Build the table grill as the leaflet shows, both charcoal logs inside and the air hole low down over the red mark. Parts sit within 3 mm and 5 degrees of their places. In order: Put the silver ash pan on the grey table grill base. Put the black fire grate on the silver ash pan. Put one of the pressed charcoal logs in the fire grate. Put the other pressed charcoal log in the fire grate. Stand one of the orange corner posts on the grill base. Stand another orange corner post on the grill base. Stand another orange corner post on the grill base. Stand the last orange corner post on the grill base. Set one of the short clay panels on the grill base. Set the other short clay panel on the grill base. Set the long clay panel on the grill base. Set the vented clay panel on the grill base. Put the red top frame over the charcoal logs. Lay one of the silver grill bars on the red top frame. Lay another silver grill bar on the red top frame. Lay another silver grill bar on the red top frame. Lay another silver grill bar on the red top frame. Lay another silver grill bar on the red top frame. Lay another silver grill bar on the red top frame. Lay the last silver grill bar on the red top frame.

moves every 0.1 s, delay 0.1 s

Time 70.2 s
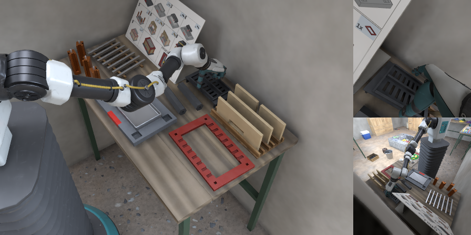C549 R535752522500600500581500559096t515488623i524606624m506606625r490540566l479539559e467691442

R499504499
R499503499
hold
hold
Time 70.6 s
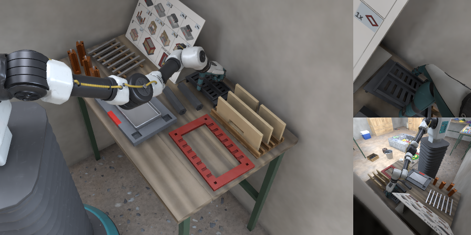C549 R535755522500600500581500559096t515488623i524606624m506606625r490540566l479539559e466692444

hold
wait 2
R498497498
hold
hold
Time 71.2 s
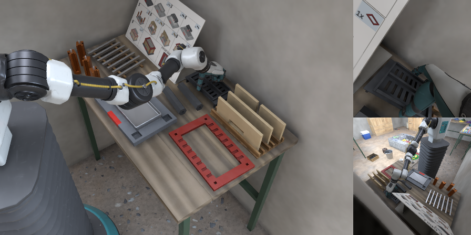C549 R535756522500600500581500559096t515488623i524606624m506606625r490540566l479539559e466692444

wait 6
Rt500502501i500498501m500499500
R498498498t500511502i500492501m500495500
R498499498
Rt500506501i500499501m500495500
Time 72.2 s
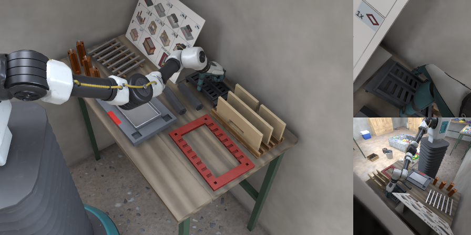C549 R535756522500600500581500559096t515492624i524603625m506603625r490540566l479539559e466692444

Rt500506501i500496501m500498500
Rt500514503i500491503m500495501r500500498l500501498
Rt501522503i499486503m500491501r500500497l501500497
Rt501524503m500489501l501501497
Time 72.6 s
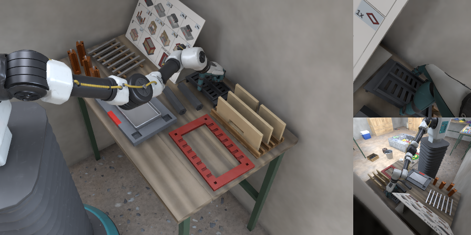C549 R535756522500600500581500559095t515493624i524603625m506603625r490540565l478539558e466692444

Rr500500497l501501497
Ri499487503r500500497
Rl500500498
Rr500500497l500500498
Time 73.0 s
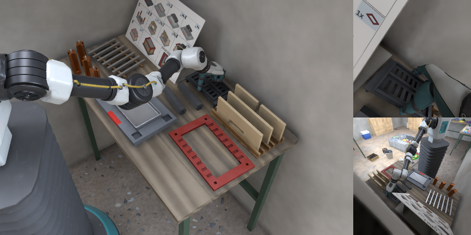C549 R535756522500600500581500559094t515494624i524603625m506602626r490540561l479540555e466692444

hold
Rr500501497l500501498
R498497499
R498496499
R499493499r499501499l500501499
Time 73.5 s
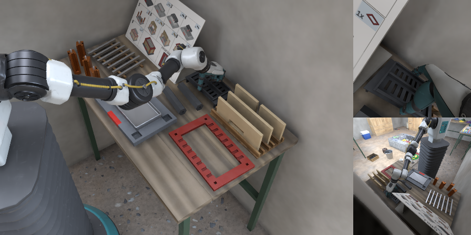C549 R535756522500600500581500559094t515494624i524603625m506602626r490541558l478541552e466692444

R499489499
R499480499498498497500
R501470500495496494500t500523502r500501499l500500499
R501457500492495491500
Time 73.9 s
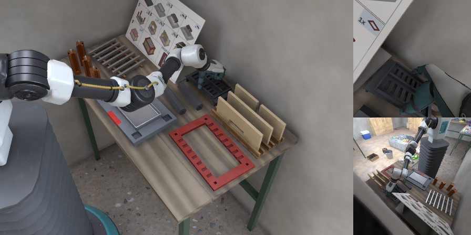C549 R535752522503600497580500561094t515494624i524603625m506602626r490542557l478542552e467692442

R500450499490495488500
R498445497489496486500
R495445495489498486500
R491443492490501485500
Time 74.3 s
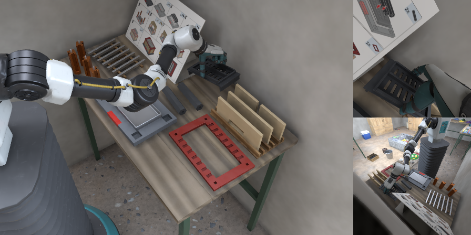C549 R536733521521597484575495566094t515494624i524603625m506602626r490542556l478542551e470689440

R486444489492504485500
R477448485495507486500
R469454483498509487500
R460466481502511489500
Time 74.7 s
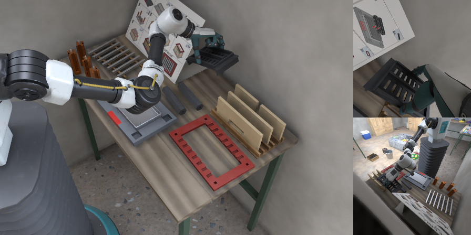C549 R530711516539588473577485562094t516494624i524603625m507602626r490542556l478542551e472689438

R453480480506511492500
R450497480509509497500
R450510482511506501500
R452520483510503504500
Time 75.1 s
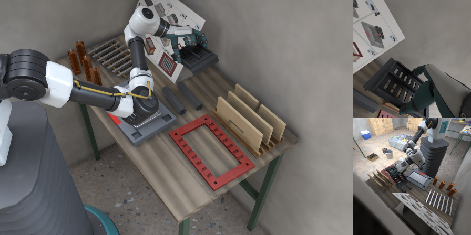C549 R511706508543587477583472548094t516493624i524603625m507602626r490542556l478542551e471694432

R454525484509501506500
R455528485508498509500
R455530486507496511500
R456529486505495512500t498524502r500501500
